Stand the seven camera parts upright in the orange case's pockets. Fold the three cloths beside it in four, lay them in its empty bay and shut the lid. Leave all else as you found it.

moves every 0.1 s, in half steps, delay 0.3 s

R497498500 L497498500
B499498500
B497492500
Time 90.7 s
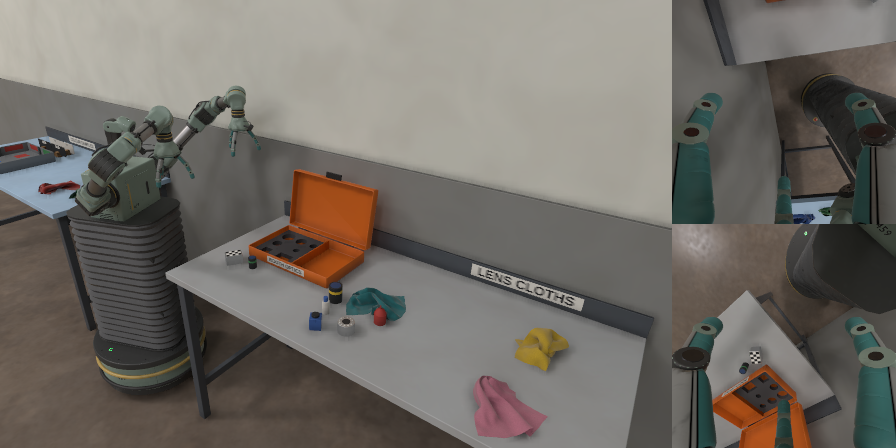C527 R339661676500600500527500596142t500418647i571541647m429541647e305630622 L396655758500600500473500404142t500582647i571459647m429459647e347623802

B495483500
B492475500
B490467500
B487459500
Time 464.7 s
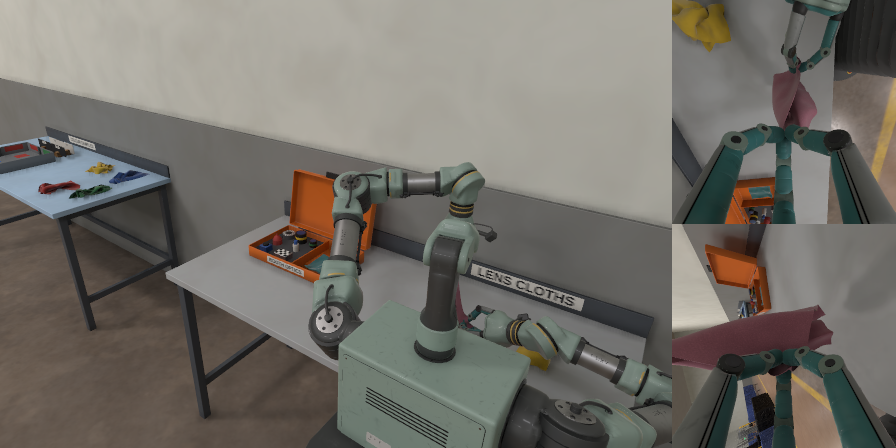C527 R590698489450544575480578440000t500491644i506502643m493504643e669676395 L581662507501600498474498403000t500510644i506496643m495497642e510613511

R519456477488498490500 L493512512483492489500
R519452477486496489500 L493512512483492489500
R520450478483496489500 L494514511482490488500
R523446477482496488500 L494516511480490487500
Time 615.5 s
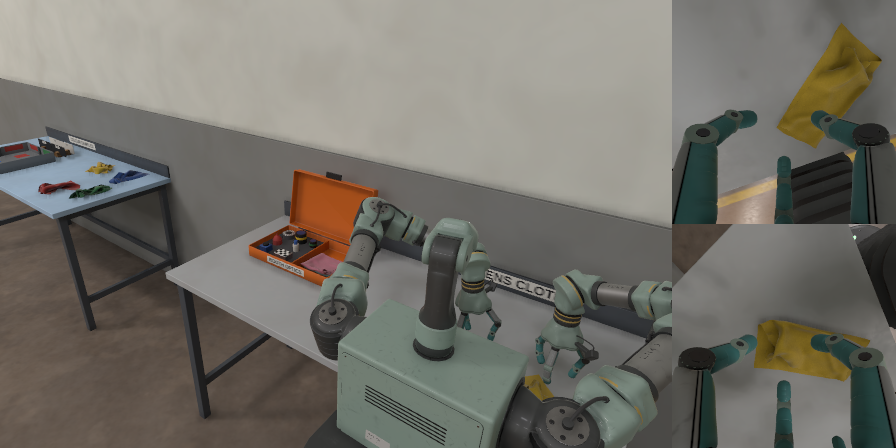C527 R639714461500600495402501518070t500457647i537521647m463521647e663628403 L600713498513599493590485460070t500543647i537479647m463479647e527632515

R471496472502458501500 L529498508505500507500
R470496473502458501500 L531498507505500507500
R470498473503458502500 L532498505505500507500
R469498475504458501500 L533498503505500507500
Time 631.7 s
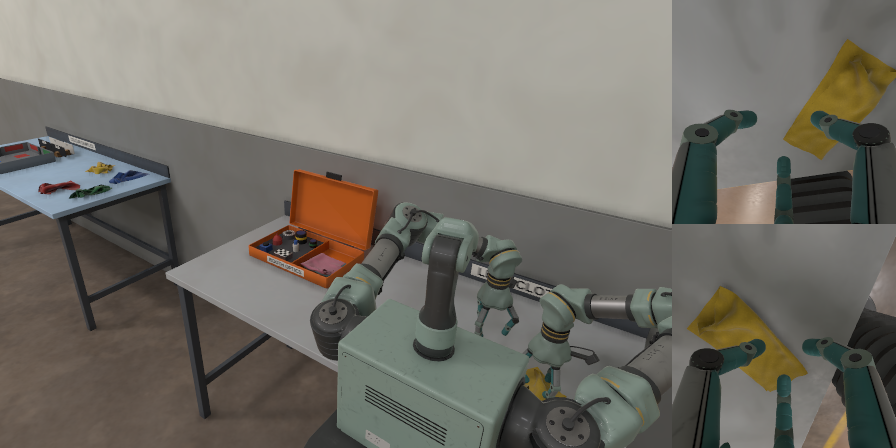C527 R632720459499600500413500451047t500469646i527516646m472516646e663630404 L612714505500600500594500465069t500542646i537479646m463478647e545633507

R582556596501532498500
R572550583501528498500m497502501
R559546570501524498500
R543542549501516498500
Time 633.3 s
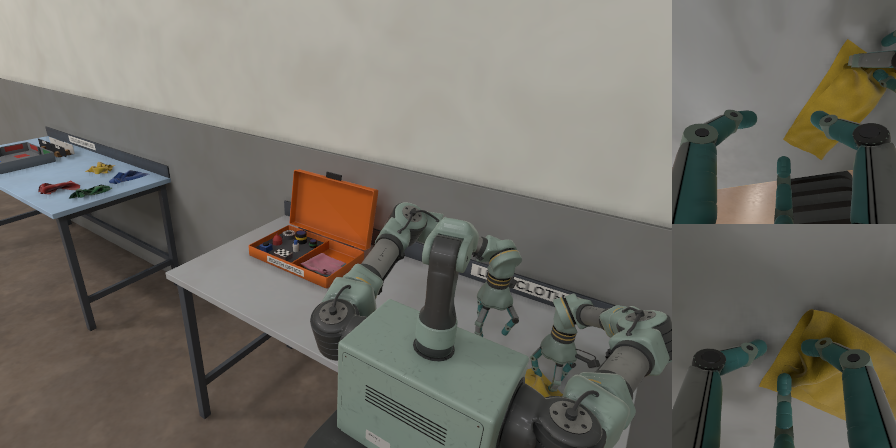C527 R655745486500600500403500478045t500469646i527516646m474515646e656654422 L612714505500600500594500465069t500542646i537479646m463478647e545632507

R500498500500504500500t500496500i503502500m495502500
R500498503500506500500i504502500m494503501
R500498503500508500500t500496500i505503500m493503501
R500498503i505502500m494503501
R502498504500506500500t500496500i505503500m493503500
R502498504500506500500i502501500m493503500
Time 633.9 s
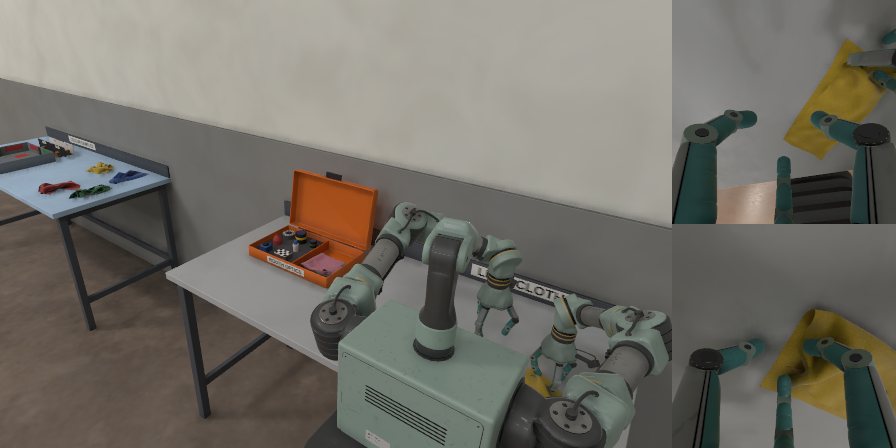C527 R655745486500600500402500480052t500466646i529517646m471517646e655655422 L612714505500600500594500465069t500542646i537479646m463478647e545632507

R502498504t500496500i502502500m492503500
R502498504501506498500
Rt500496500i503502500m494503500
R503498502501504498500i504501500
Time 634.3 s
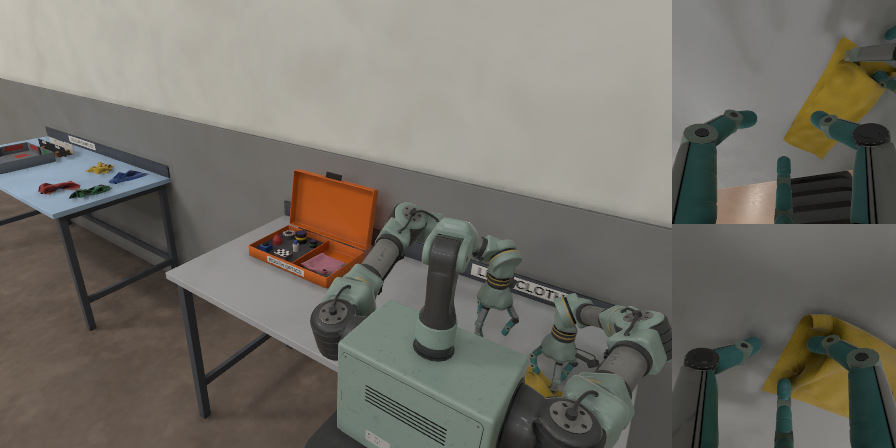C527 R656745487499600500402500482062t500462646i534519646m466520646e655655423 L612714505500600500594500465069t500542646i537479646m463478647e545632507

R503498502500504500500t500496500i506502500m495503500
R502498504500504500500
R502498504500504500500t500496500i507503500m495503501
R500498503500504500500m496502501
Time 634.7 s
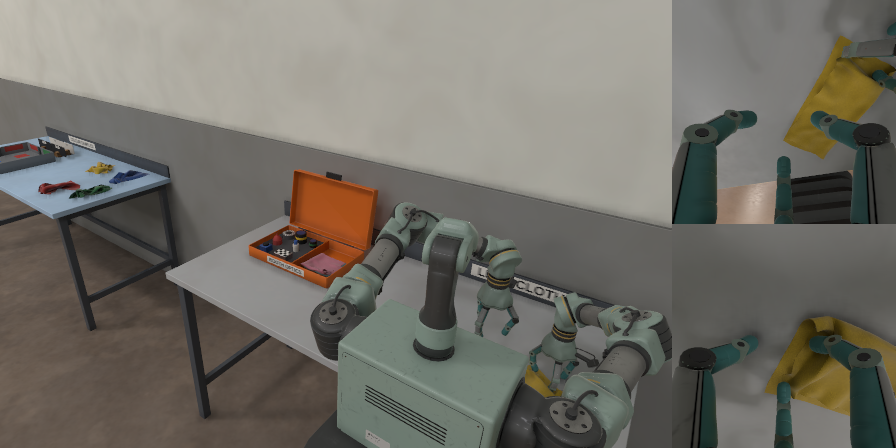C527 R656745488500600501401500485071t500458646i536521646m460523646e654656423 L612714505500600500594500465069t500542646i537479646m463478647e545632507

R500498503t500496500i507504500m496502500
R500498503500504500500m501499500
R500498503i504502501m502499500
Rm503498500
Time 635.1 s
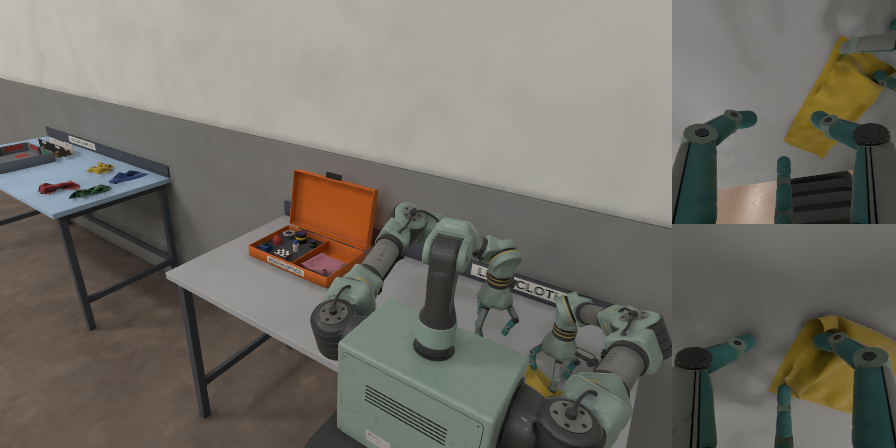C527 R657745489500600500401500487080t500454646i541523646m456526647e654656424 L612714505500600500594500465069t500542646i537479646m463478647e545632507

R500498500i500501501m502499500
Ri499500500
Ri498500500
hold
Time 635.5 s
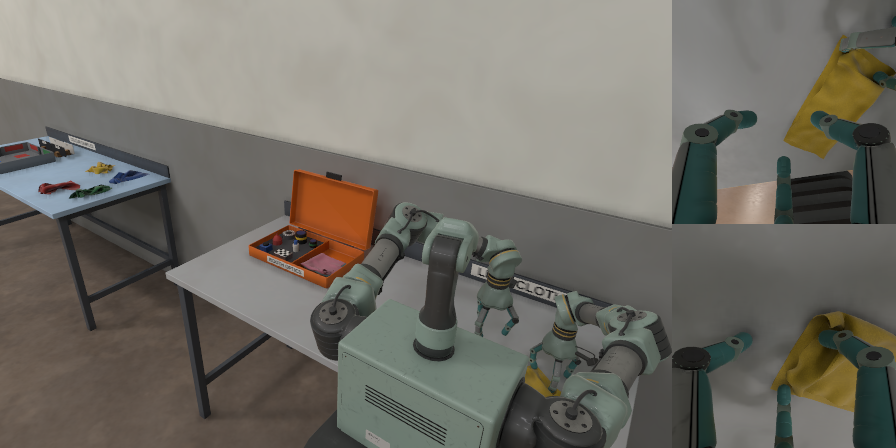C527 R657745489499600500401499489085t500452646i546526647m457525647e653656425 L612714505500600500594500465069t500542646i537479646m463478647e545632507

Ri497499500
hold
Ri496498500
hold
Ri497498500
hold
R497496498i498499500
R497488498
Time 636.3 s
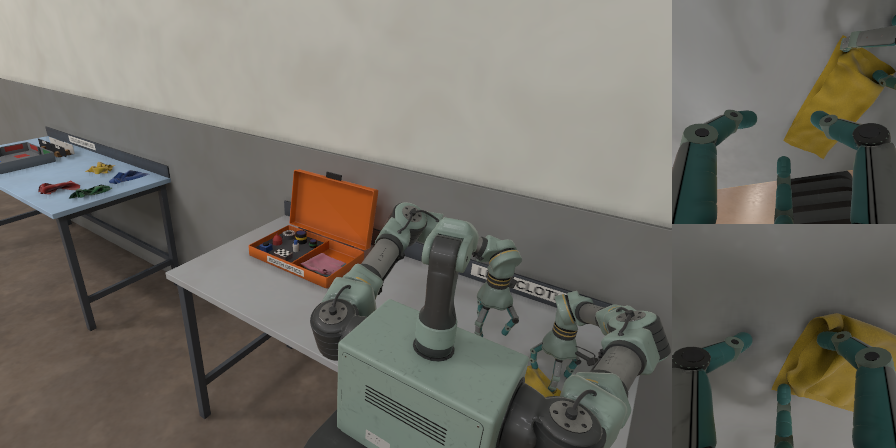C527 R658745490499600500401499489082t500452646i542525646m457524647e653657425 L612714505500600500594500465069t500542646i537479646m463478647e545632507

R500478497
R500462497
R498448496t500504500i496498500m504498500
R493442492t500505500
R485440483500496500500t500505500i497498500m504498500
R473444463500486500500i497498500m504498500
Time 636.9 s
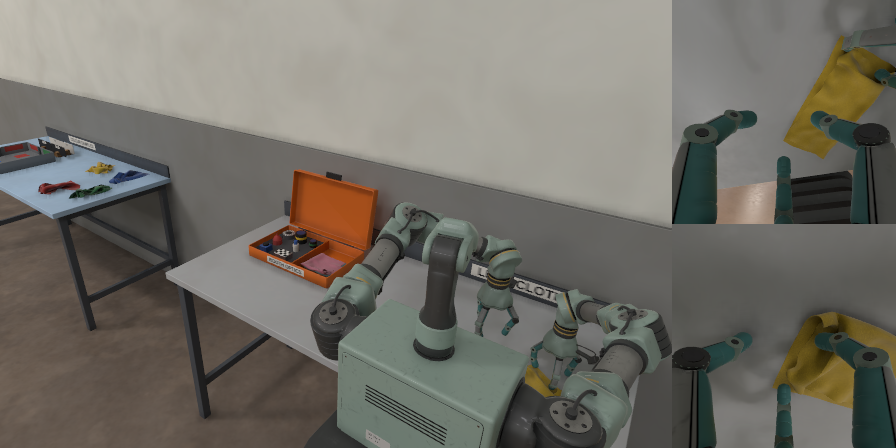C527 R658742489500600500401500489081t500452646i541524646m458524647e654654424 L612714505500600500594500465069t500542646i537479646m463478647e545632507

R458446443498474499500t500507499i490494498m510494498
R443448421498464499500t500502500i497498500m503498500
R432446405500458500500t500499500i502501500m499500500
R424444396500454500500
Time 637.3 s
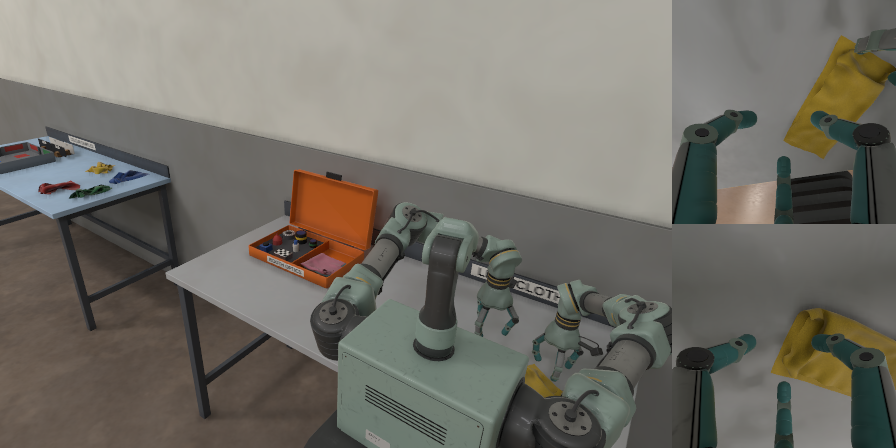C527 R656734488500600501401500487072t500457646i537522647m462522647e656648421 L612714505500600500594500465069t500542646i537479646m463478647e545632507

R421444391500452500500m497502500e524436435
R419444389500452500500e516434438
R421446394499454502500e512442443
R428450404497458500500
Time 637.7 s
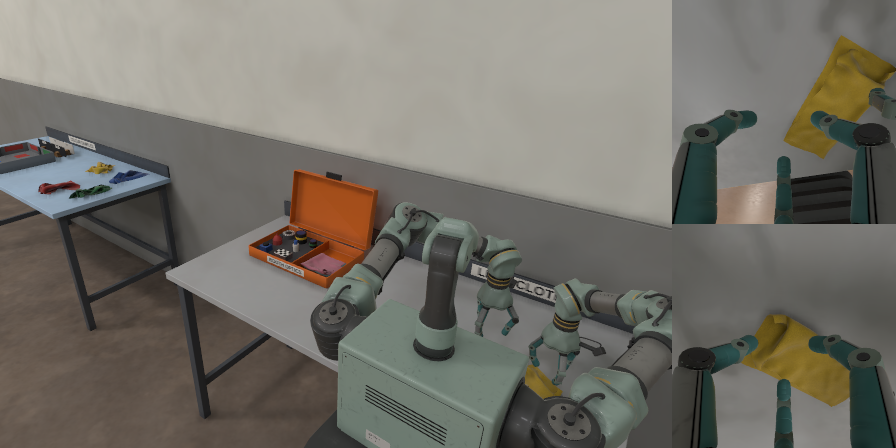C527 R646725473500600501407501464068t500457646i536521646m464521646e662635409 L612714505500600500594500465069t500542646i537479646m463478647e545632507

R437458416497464500500
R453468437497472500500
R467476455499480502500
R480484474
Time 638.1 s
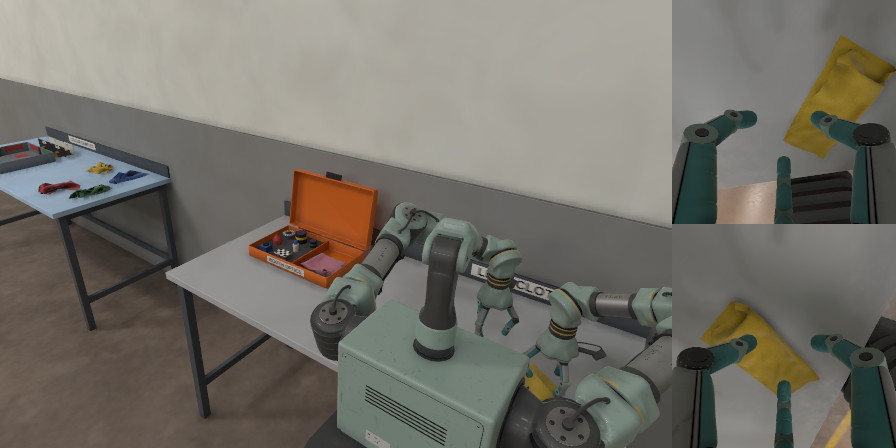C527 R635718459500600501417501444070t500457646i537521646m463522646e664628401 L612714505500600500594500465069t500542646i537479646m463478647e545632507

hold
R495496493
hold
hold
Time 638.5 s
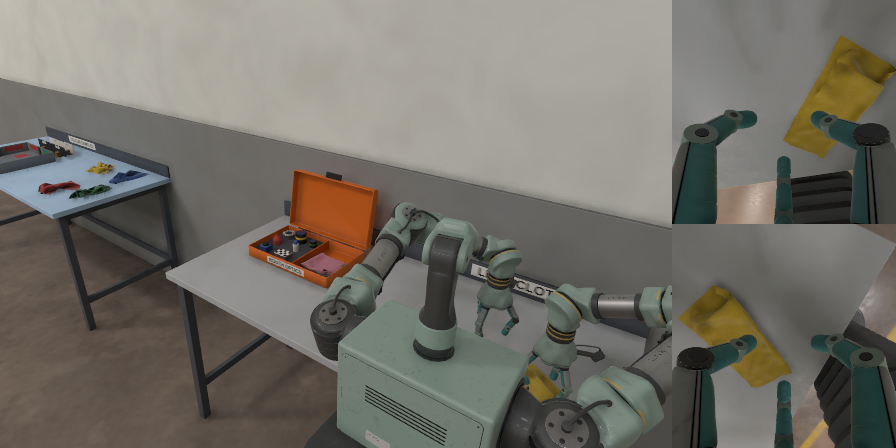C527 R629714450500600500425500434070t500457646i537521646m463522646e664624397 L612714505500600500594500465069t500542646i537479646m463478647e545632507

R498506503 L501504496
R497516510501498498500 L505514491500498500500
R495534522501496498500 L512534482498494499500
R495552532501492498500 L518554474498492499500
R493572543502490501500 L526574464498490499500
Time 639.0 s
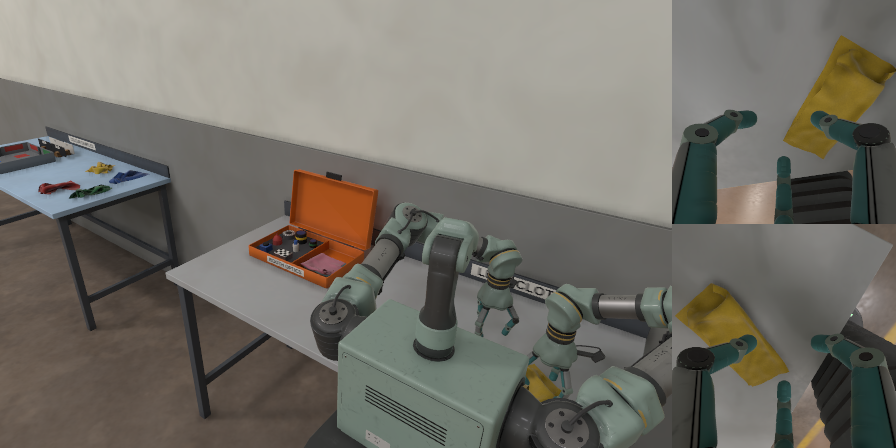C527 R629714450499600500425500434070t500457646i537521646m463522646e664625397 L612714505500600500594500465069t500542646i537479646m463478647e545633507

R493586551502490501500 L531586458498488499500
R493588548503490500500 L528586458498488499500
R493580541503490500500 L524578463498488499500
R496568527 L516566474
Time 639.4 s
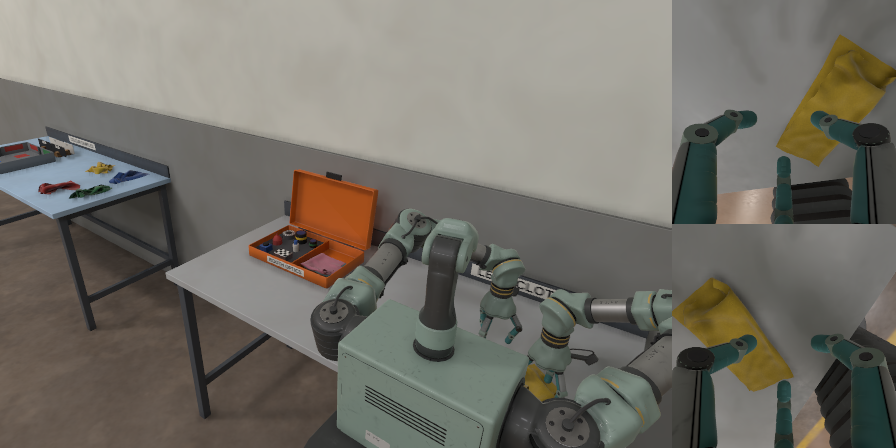C527 R628723455500600501428500431070t500457646i537521646m463522646e663632405 L616723501500600499595500469069t500542646i537479646m463478647e551640506

R496558517 L508558483
R497550507 L503550490
R498544503 L499544494
R497534500 L497536498
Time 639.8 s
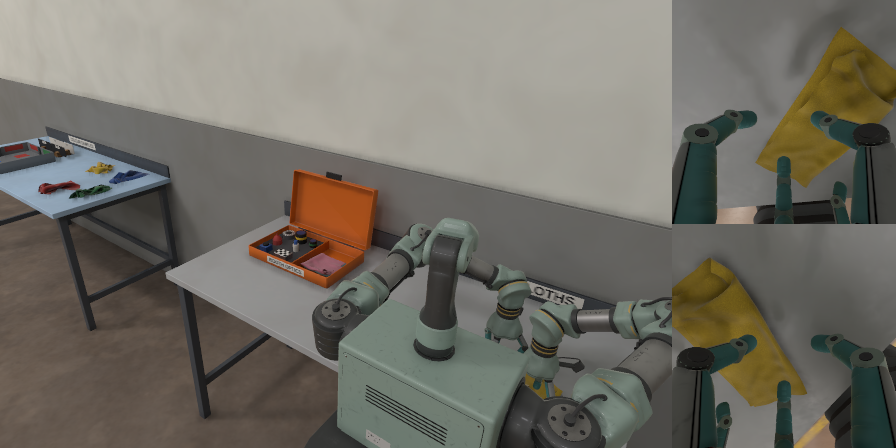C527 R628734461499600501431501427070t500457646i537521646m463522646e662639410 L620734496500600498597500475069t500542646i537479646m463478647e555647504

R497528500 L498528499
R497520500 L498520499
R497516500 L497516498
R497510498
